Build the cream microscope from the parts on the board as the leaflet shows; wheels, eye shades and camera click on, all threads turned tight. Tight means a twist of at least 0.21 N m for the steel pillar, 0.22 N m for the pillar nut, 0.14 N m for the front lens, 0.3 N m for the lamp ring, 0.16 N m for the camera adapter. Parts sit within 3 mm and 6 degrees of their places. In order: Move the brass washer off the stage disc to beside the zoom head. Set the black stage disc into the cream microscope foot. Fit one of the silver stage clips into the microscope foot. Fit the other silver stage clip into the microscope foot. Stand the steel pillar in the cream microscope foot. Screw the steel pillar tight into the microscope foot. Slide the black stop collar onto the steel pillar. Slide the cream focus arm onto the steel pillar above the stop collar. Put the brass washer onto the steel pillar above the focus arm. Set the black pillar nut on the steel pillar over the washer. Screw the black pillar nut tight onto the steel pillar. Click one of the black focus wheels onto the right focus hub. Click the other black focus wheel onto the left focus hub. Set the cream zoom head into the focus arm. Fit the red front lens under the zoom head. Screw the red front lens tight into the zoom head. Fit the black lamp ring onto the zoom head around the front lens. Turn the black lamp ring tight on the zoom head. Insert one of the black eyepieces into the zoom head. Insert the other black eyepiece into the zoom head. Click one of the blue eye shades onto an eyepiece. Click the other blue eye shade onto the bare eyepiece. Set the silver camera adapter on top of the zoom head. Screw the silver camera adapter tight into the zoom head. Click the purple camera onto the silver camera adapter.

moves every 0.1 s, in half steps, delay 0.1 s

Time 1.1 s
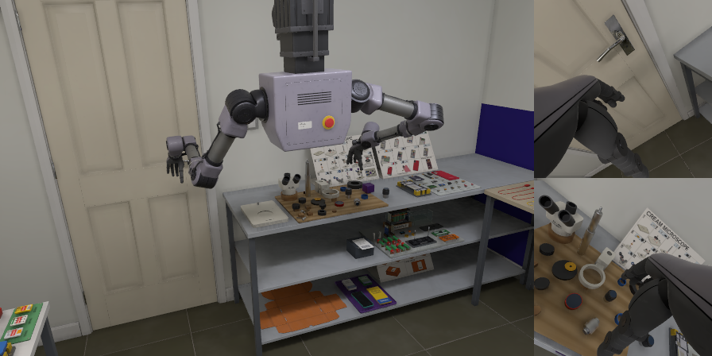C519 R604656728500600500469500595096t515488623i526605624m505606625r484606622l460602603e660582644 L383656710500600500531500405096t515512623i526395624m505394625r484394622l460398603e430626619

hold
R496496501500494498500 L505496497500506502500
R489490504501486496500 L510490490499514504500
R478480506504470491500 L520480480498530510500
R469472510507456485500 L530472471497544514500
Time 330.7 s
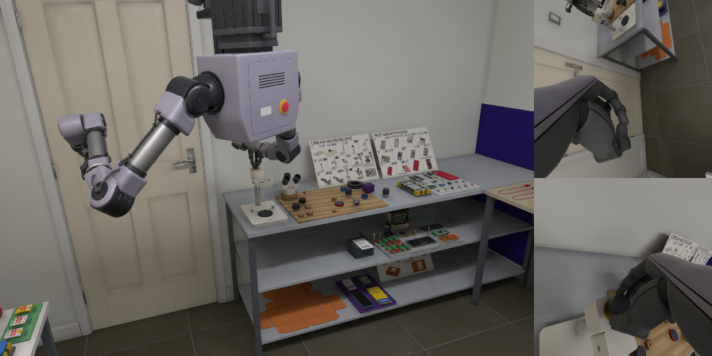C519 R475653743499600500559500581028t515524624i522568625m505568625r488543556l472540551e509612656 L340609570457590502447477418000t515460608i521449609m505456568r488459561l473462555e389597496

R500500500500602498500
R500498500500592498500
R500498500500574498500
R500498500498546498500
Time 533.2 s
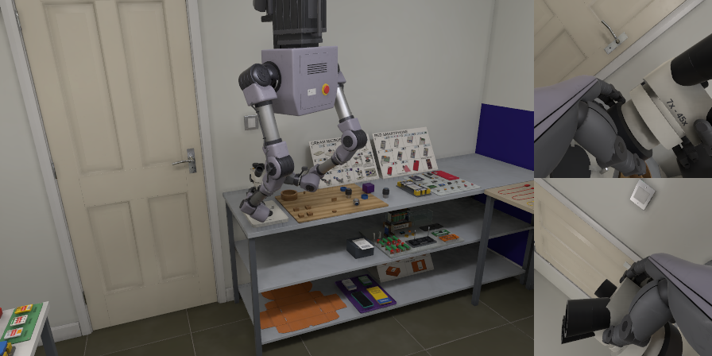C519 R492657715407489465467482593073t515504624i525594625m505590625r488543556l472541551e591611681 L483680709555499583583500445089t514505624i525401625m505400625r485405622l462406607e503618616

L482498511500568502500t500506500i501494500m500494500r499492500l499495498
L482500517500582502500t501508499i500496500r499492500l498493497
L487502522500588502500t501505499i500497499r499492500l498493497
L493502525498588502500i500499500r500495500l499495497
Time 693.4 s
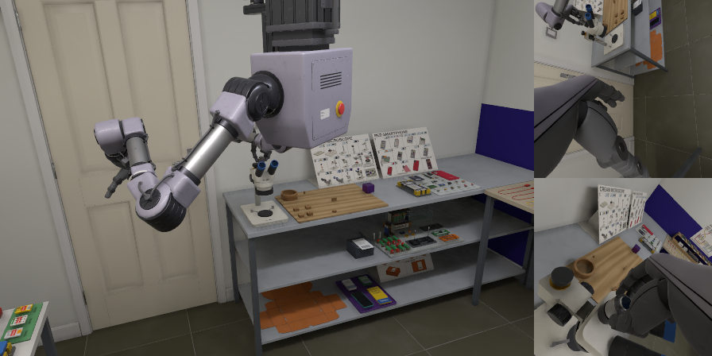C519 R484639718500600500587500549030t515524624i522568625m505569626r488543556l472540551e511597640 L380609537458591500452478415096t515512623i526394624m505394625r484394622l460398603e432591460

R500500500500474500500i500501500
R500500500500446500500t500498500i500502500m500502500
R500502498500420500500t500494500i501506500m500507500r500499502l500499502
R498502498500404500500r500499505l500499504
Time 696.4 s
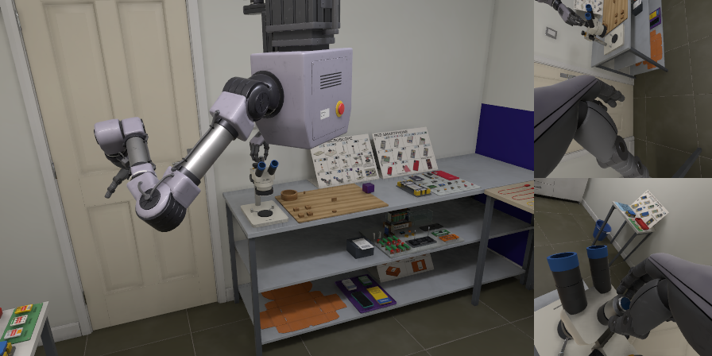C519 R484639717500600500427500432032t515522625i522569625m505569626r489540566l473538559e530583663 L380609537458591500452478415096t515512623i526394624m505394625r484394622l460398603e432591460

R500502500500516500500t500504499i500499500m500498499
R500502500502536500500t502517496i499493499m500493497r500500498l500500499
R500502500502560500500t503527492i499489497m500489495r500500497l500500497
R500502498500584500500i499488496m500488495
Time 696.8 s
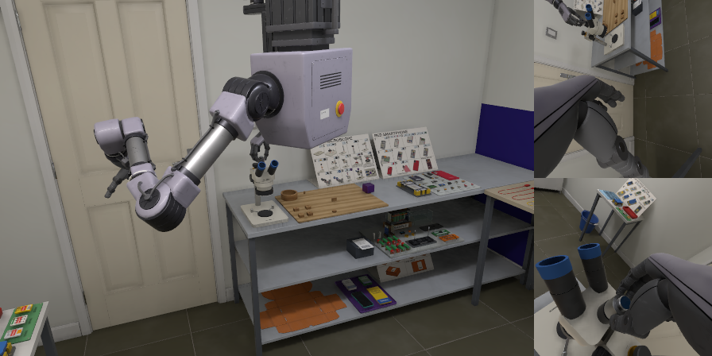C519 R484639717501600501411501455027t515526624i522568625m505567625r489540564l473538558e541590660 L380609537458591500452478415096t515512623i526394624m505394625r484394622l460398603e432591460

R498500498500598502500t503526491i499487496m500487495r500500497
R498500498500604502500t504529489i499484495m500485494r500500497l500500498
R496500497500608502500t504529490i499485496l500500498
R496500499502606502500t504527491m500485495r500500497l500500498
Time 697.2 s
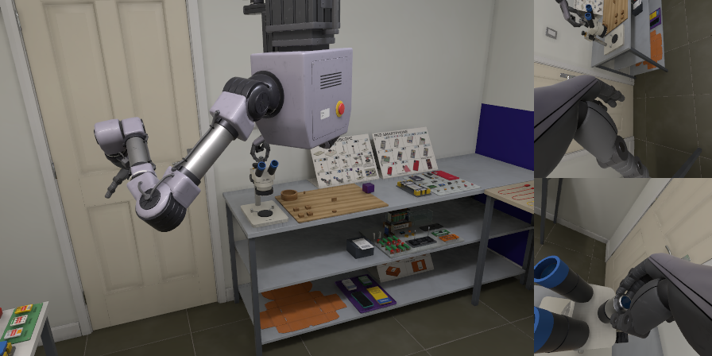C519 R484639717501600500404501529026t514526624i522567625m505567625r489540560l473538555e558600650 L380609537458591500452478415096t515512623i526394624m505394625r484394622l460398603e432591460

R496500499502608502500t504525492i499487497m500487496l500501498
R498500500502606500500t504522493i499489497m500489496r500501497l500501498
R498500502502606500500t504518495i499491498m500491497l500501498
R498502502502608500500t503515496i499493498m500492497l500501498
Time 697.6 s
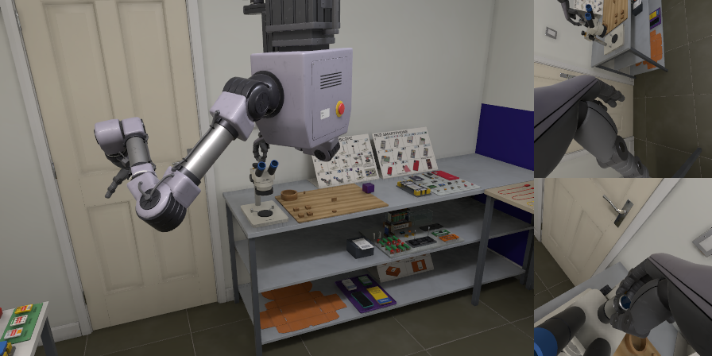C519 R484639717500600500454500589026t514526624i522567625m505567625r488541557l473539553e550610638 L380609537458591500452477415096t515512623i526394624m505394625r484394622l460398603e432591460

R498500502500610498500t502513497i499494498m500494498r500501499
R498500502500606498500t502512497l500501499
R498500502500602498500t502514497i499493498m500493498r500501499
R498500500500578498500t503518495i499492498m500492497r500501499
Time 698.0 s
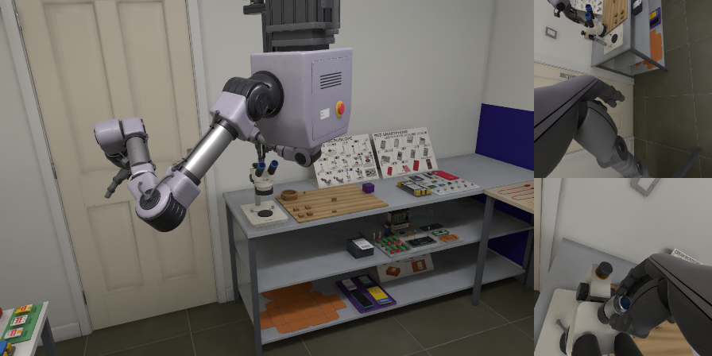C519 R484639718499600500531501595027t515525624i522567625m505567625r488542556l472540551e529610633 L380609537457591500452477415096t515512623i526394624m505394625r484394622l460398603e432591460

R498500500501552496500t503520495i499491498m500491497
R498500500500540498500t503521494
R500500502500536498500i499490497
R500500502500536498500
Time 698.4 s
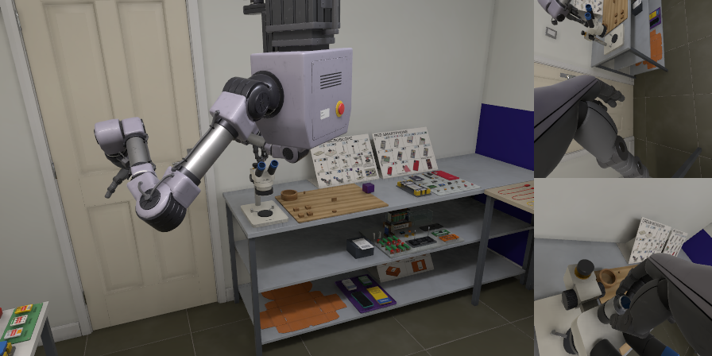C519 R484639718500600500561500579027t514525624i522567625m505567625r488543556l472540551e520606635 L380609537458591500452477415096t515512623i526394624m505394625r484394622l460398603e432591460

R500500502500538500500
R500500502500548500500
R500500502498556500500
R500500500498540498500
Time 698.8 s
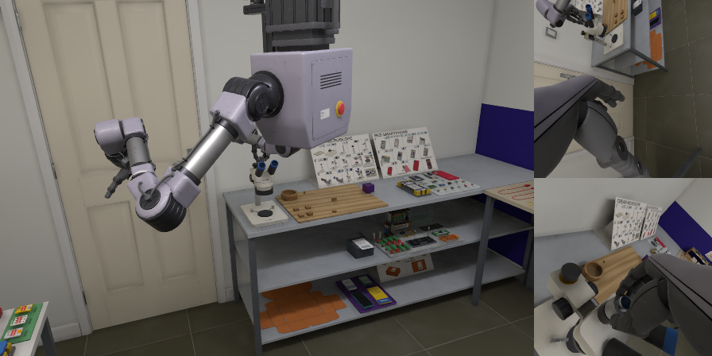C519 R484639718500600500584500554026t514525624i522567625m505567625r488543556l472540551e512599639 L380609537458591500452477415096t515512623i526394624m505394625r484394622l460398603e432591460

R500500500500516498500
Rt505520495i499491498
Rt504517496i499492498m500492497
Rt503512497i500494499m500494498
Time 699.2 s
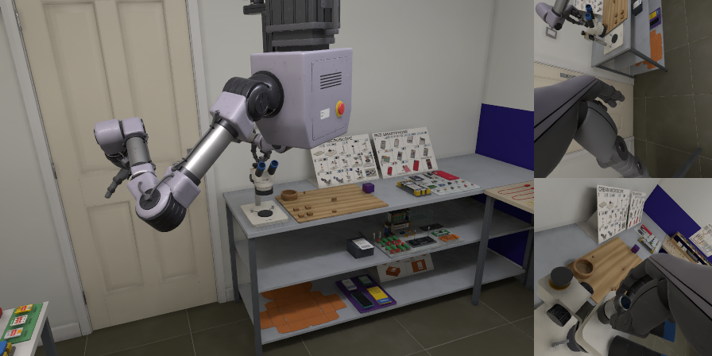C519 R484639718500600500588500548027t515525624i522567625m505567625r488543556l472540551e510597640 L380609537458591500452478415096t515512623i526394624m505394625r484394622l460398603e432591460

R500500502500498500500t501505499i500497499m500498499
R500500502500496500500t499500500i500500499m500501500
R500500502500496500500t499500500i500501500
R500500502500494500500t499500500m500501500
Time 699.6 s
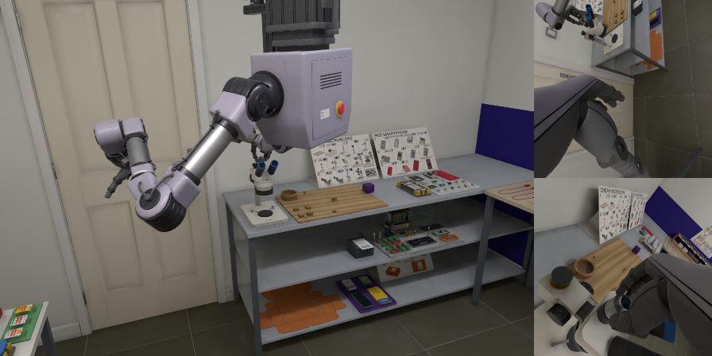C519 R484639718500600500587500549030t514524624i522568625m505568625r488543556l472540551e511597640 L380609537458591500452478415096t515512623i526394624m505394625r484394622l460398603e432591460

R500500500500474500500t500499500i500501500m500501500
R500502500500446500500t500498500i500502500m500502500
R500502498500422500500t501494500i501506500m500507500r500499502l500499502
R500500498500404500500t501494500r500499505l500499504
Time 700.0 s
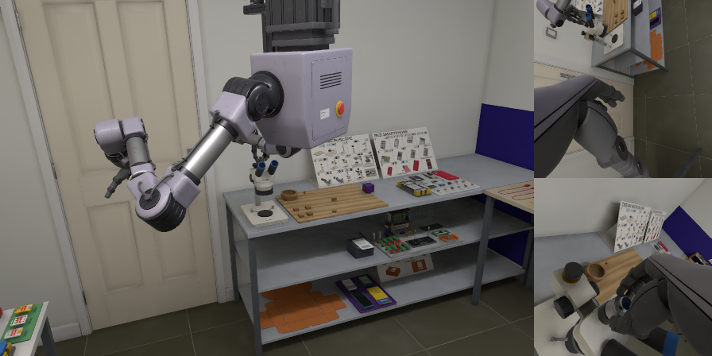C519 R484639718500600500563500578035t514521624i523571625m505571625r488542556l472540551e519605635 L380609537458591500452478415096t515512623i526394624m505394625r484394622l460398603e432591460

R500500498500396500500t501496500r500497506l501498505
R500500498500392500500t500499500i500502500m500501500r500498506l500499505
R498500498500392502500r500499505l500499504
R500500498500394502500t500501500r500500504
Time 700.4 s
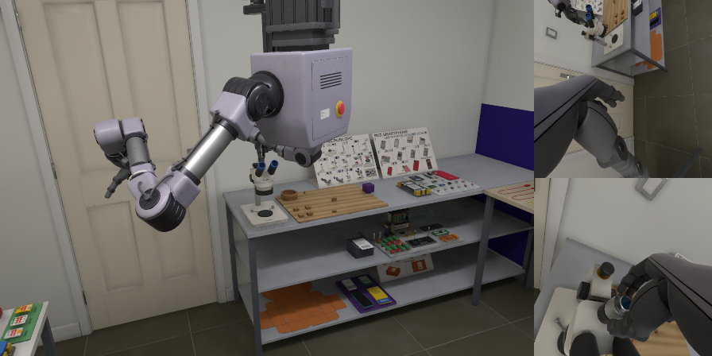C519 R484640717501600500487500599043t515518624i523575625m505576625r489540563l473538558e540611634 L380609537458591500452478415096t515512623i526394624m505394625r484394622l460398603e432591460

R500500498500394502500l500500502
R500500498500392502500l500500501
R502498498498392502500
R502498500498394502500
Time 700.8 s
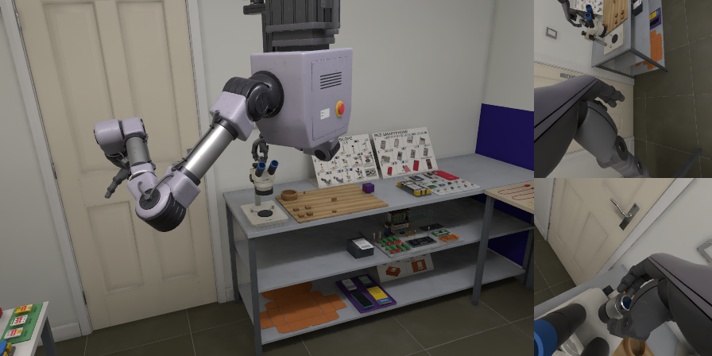C519 R484640717502600501420501559042t515518624i523575625m505575625r489540566l473538559e557605644 L380609537458591500452478415096t515512623i526394624m505394625r484394622l460398603e432591460

R500498500497392504500
R502498500498394502500
R502498502498394502500
R502496502498396502500
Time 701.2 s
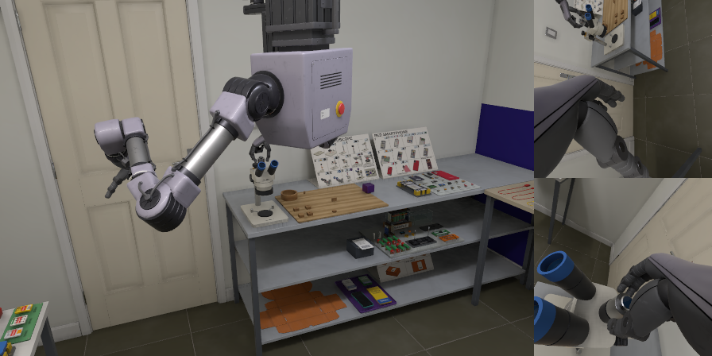C519 R485640717501600501402501482042t515518624i523575625m505575625r489540566l473538559e551595656 L380609537458591500452478415096t515512623i526394624m505394625r484394622l460398603e432591460

R500496500498408500500
R498498498496422499500
R498498498496450499500
R498496498
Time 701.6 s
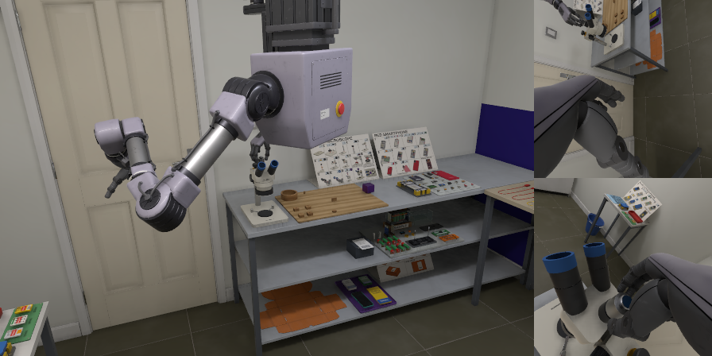C519 R484639717499600501427500432042t515518624i523575625m505575625r489540566l473538559e531583663 L380609537457590500452477415096t515512623i526394624m505394625r484394622l460398603e432591460

R501498496498496498500
R500500498
hold
Rt500501500m500499500
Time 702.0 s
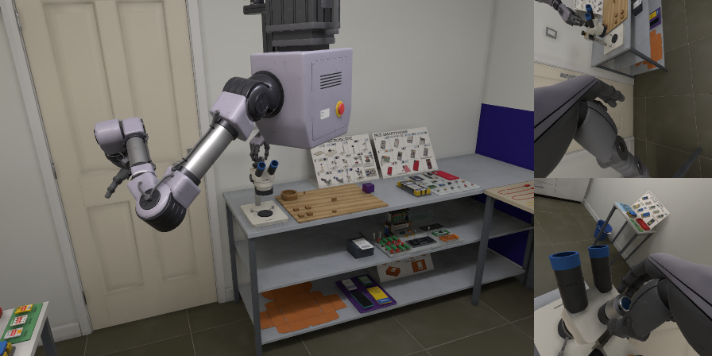C519 R484639717500600500428500431042t515518624i523575625m505575625r489540566l473538559e530582663 L380609537458591500452478415096t515512623i526394624m505394625r484394622l460398603e432591460

Rt500504500i500497500m500495500
R498500500500502500500t500505500i499493500m500495500
Rt500505500m500495500
R500500500500502500500t500504500m500495500
R500500500500506500500t500501500m500498500
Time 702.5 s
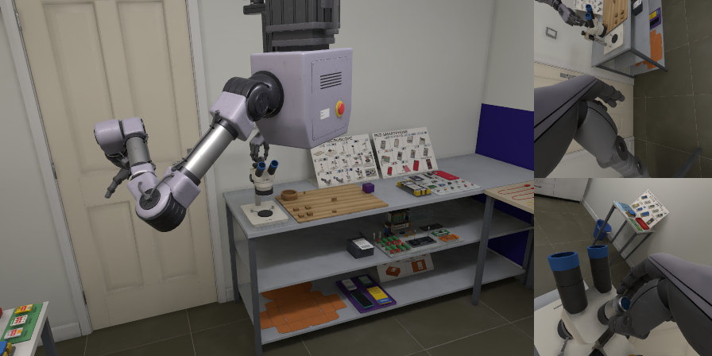C519 R484639717500600500427500432032t515522625i522569625m505570625r489540566l473538559e530583663 L380609537458591500452478415096t515512623i526394624m505394625r484394622l460398603e432591460

R500500500500512500500t501512497i500496499m500495498r500500499l500500499
R500502500500530500500t502524493i499490498m500490496r500500497l500500497
R500502500500554500500t503528491i499488497m500488495
R498500500500578500500t503528490i499487496m500488495r500500497
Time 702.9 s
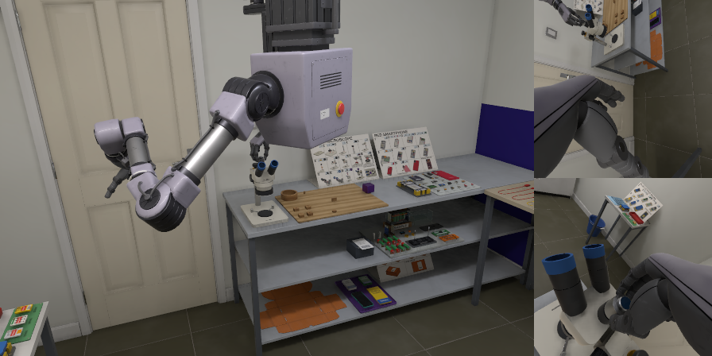C519 R484639717501600500416501446027t514526624i522567625m505567625r489540564l473538558e539589660 L380609537458591500452478415096t515512623i526394624m505394625r484394622l460398603e432591460

R498500500500594500500t504529490i499486496m500487495r500500497l500500498
R498500500502604502500t505531488i499484495m500484494l500500498
R496500499502606502500t504529490m500485495r500500497l500500498
R496500499502606502500t504527491i499486496m500487495r500501497l500501498
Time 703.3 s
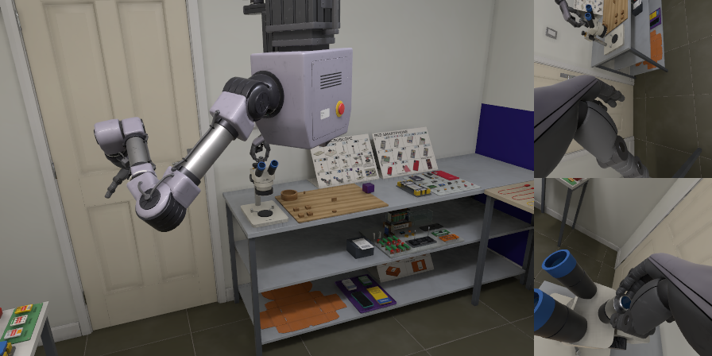C519 R484639717501600500401501513026t514526624i522567625m505567625r489540560l473538555e557600651 L380609537458591500452478415096t515512623i526394624m505394625r484394622l460398603e432591460

R496500501502608500500t504524492i499488497m500489496l500501498
R498500502502608500500t504521494i499491498m500491497r500501498l500501498
R498500502502606500500t504517495i499492498m500492497r500501498l500501498
R498502502502608498500t503514496i499493498m500494498
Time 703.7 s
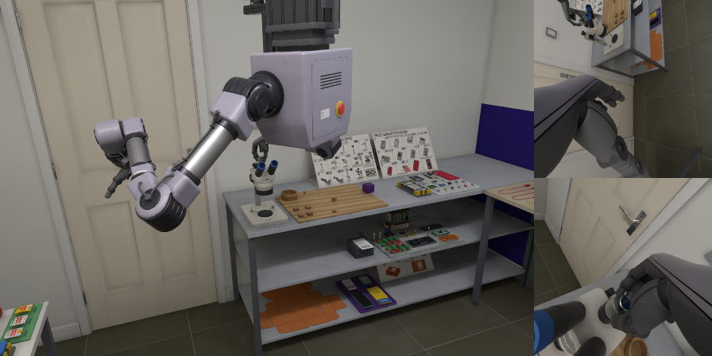C519 R484639717500600499441500581026t514526624i522567625m505567625r488541557l473539553e551610638 L380609537458591500452478415096t515512623i526394624m505394625r484394622l460398603e432591460

R498502502500606498500t503512497i500494498m500494498r500501499
R500502502500608498500t503514497i499493498r500502499l500501499
R500500502500608498500t503520495i499491498m500491497
R500500502501608496500t503524493i499489497m500490497r500501500
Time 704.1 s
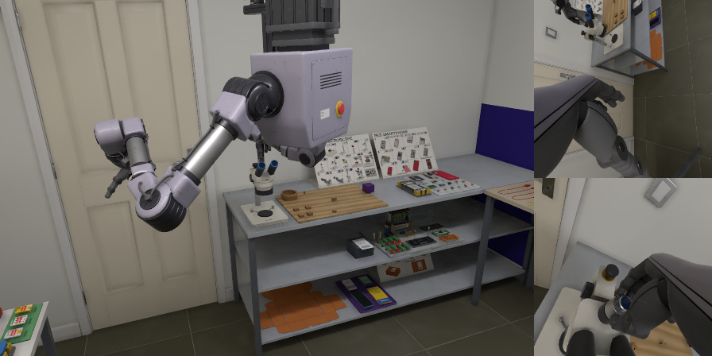C519 R484640718499600500517500599027t515525624i522567625m505566625r488543556l472540551e530610633 L380609537457591500452477415096t515512623i526394624m505394625r484394622l460398603e432591460

R500502502499606496500t503525492
R500500500498596498500t504524493i499490497
R500500500500580498500t505523494m500491497
R500500500501552496500
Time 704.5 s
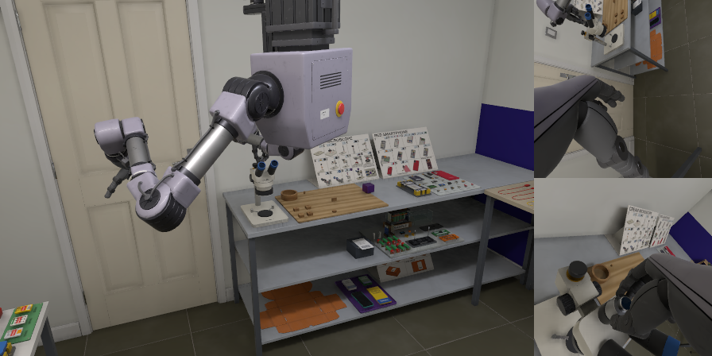C519 R484640718499600501583500555026t514525624i522566625m505566625r488543556l472540551e513599639 L380609537457591500452477415096t515512623i526394624m505394625r484394622l460398603e432591460

R500500500498520498500t504521494i499491498
R500500500t504520495i499492498m500492497
Rt504518495
Rt504517496i499492498m500493498
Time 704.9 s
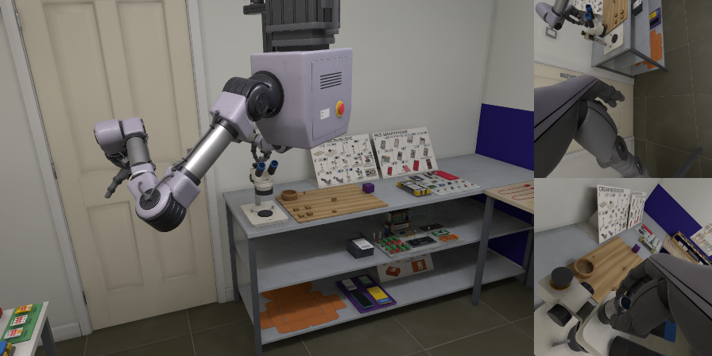C519 R484639718500600501588500548026t514525624i522566625m505567625r488543556l472540551e511597640 L380609537458591500452478415096t515512623i526394624m505394625r484394622l460398603e432591460

Rt502509498i500496499m500496499
R500500502500498500500t499500500i500499500m500499500
R500500502500496500500i500501500m500501500
R500500500500494500500t500499500
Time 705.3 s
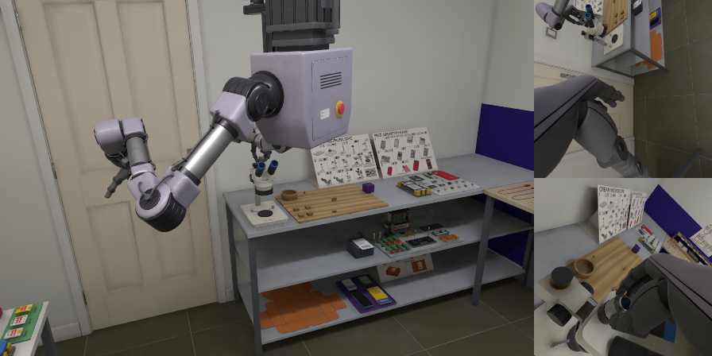C519 R484639718500600500587500548029t514523624i522567625m505567625r488543556l472540551e511597640 L380609537458591500452478415096t515512623i526394624m505394625r484394622l460398603e432591460

R498502500500480500500i500501500m500501500
R498502500500454500500t500499500i500501500m500501500
R500502500500428500500t500496500i500505500m500505500
R500502498500408500500t500494500i501507500m500508499r500498504l500499504
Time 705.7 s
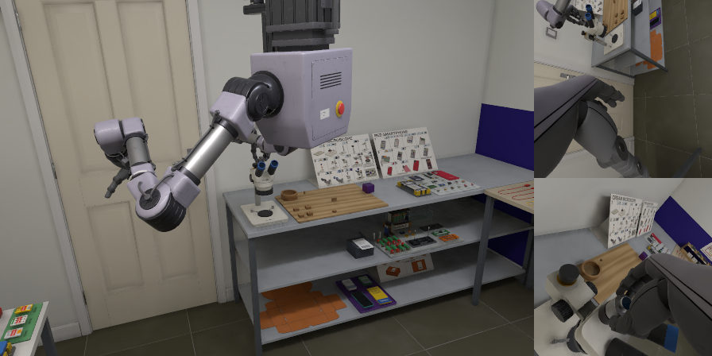C519 R484640718500600500573500568032t514522624i522569625m505569626r488543556l472540551e518604636 L380609537458591500452478415096t515512623i526394624m505394625r484394622l460398603e432591460

R500500498500396500500t501496500m500506500r500499505l501497505
R500500498500392500500r500499505l501498506
R500500498500392500500r500499505l500499504
R500500498500392502500r500499505l500500503
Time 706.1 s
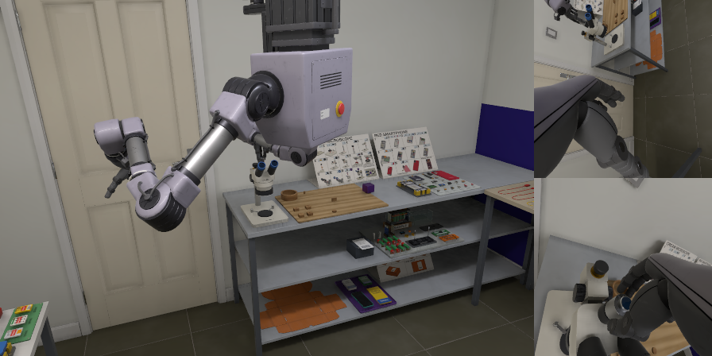C519 R484640718501600500504500600043t515518624i523575625m505576625r488542561l473538556e538611634 L380609537458591500452478415096t515512623i526394624m505394625r484394622l460398603e432591460

R500498498500394502500r500499504l500500502
R500498498500394502500
R500500500498394502500r500499501l500500501
R502498500498392502500
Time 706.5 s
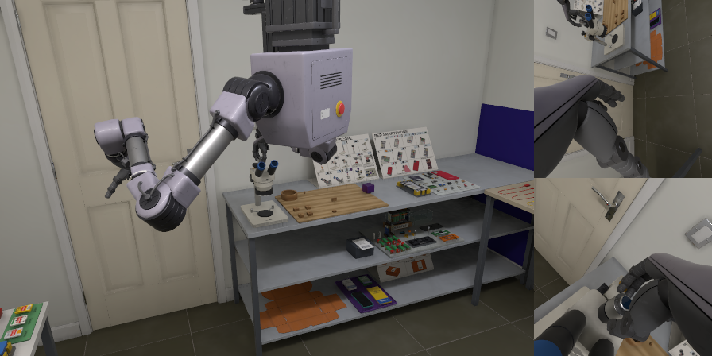C519 R484640717502600501430501571043t515518624i523575625m505576626r489541566l473538559e556606643 L380609537458591500452478415096t515512623i526394624m505394625r484394622l460398603e432591460

R502496500497394504500
R502498500498394502500
R502498502498394502500
R502498502498394502500
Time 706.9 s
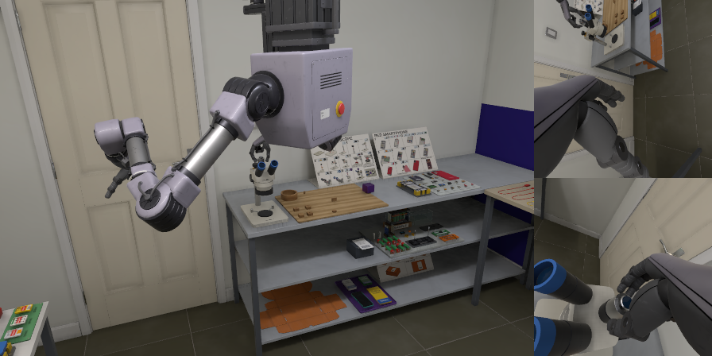C519 R484640717501600502400501499043t515518624i523575625m505576626r489540566l473538559e552596655 L380609537458591500452478415096t515512623i526394624m505394625r484394622l460398603e432591460

R502498500496400501500
R500496500496412499500
R498496498498438500500
R499496496498472500500
